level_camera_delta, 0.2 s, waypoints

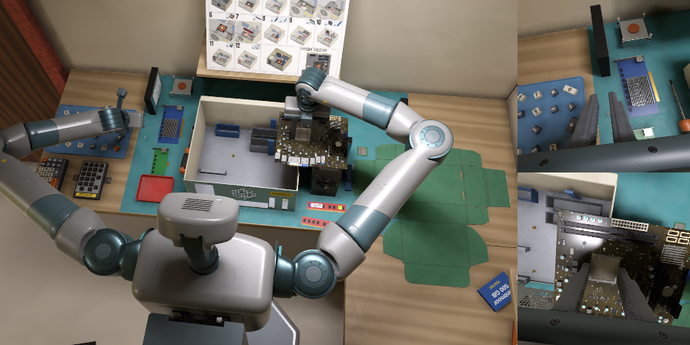R 123 1314 799, -2 100 0, 99 2 -10, 46. L -438 1423 937, 7 82 57, 99 0 -11, 18. Base. Camera 2401, -1 89 45, 100 1 0

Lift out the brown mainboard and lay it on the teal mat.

R603509561501500499490 L500500500 B501500500
